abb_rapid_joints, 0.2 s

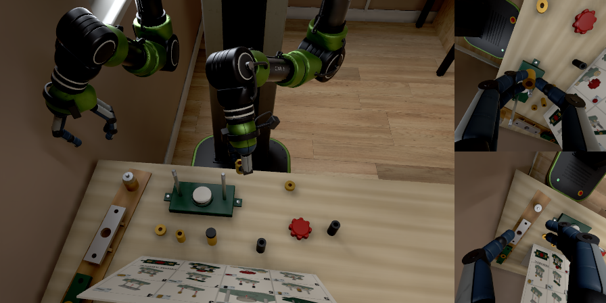R joints 4 -3 139 -34 -107 -143, 399 -301 996, 0 -1 -100, -51 86 -1, 50, tips 0 -34 145, 12 33 147, -12 33 147. L joints -42 -3 124 -35 -99 -128, 388 27 915, -3 -1 -100, 92 38 -3, 11, tips 0 15 145, 12 -12 146, -12 -14 146. Torso joints 634. Base. Camera 817 53 1542, -59 -8 -80, -10 99 -2
T_ROB_R: MoveAbsJ [3.5,-3.2,139.3,-34.2,-107.2,-143.1], vmax, fine, tool0;
T_ROB_R: g_MoveTo 49.9;
T_ROB_R: Set_thumb [0.0,-34.4,145.5];
T_ROB_R: Set_index [11.5,32.6,146.6];
T_ROB_R: Set_middle [-11.5,32.6,146.6];
T_ROB_L: MoveAbsJ [-41.7,-3.4,123.9,-34.7,-99.4,-128.4], vmax, fine, tool0;
T_ROB_L: g_MoveTo 10.6;
T_ROB_L: Set_thumb [0.0,15.0,144.6];
T_ROB_L: Set_index [11.5,-11.8,146.0];
T_ROB_L: Set_middle [-11.5,-13.5,146.3];
Set_torso [633.7];
Set_base [0.0,0.0,0.0];

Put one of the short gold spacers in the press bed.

T_ROB_R: g_MoveTo 50.4;
T_ROB_R: Set_thumb [0.0,-34.6,145.3];
T_ROB_R: Set_index [11.5,32.1,146.5];
T_ROB_R: Set_middle [-11.5,32.1,146.5];
T_ROB_L: MoveAbsJ [-43.1,3.7,120.8,-35.1,-103.8,-129.5], vmax, fine, tool0;
T_ROB_L: g_MoveTo 0.0;
T_ROB_L: Set_thumb [0.0,4.7,141.0];
T_ROB_L: Set_index [11.5,-3.6,142.8];
T_ROB_L: Set_middle [-11.5,-4.3,143.0];
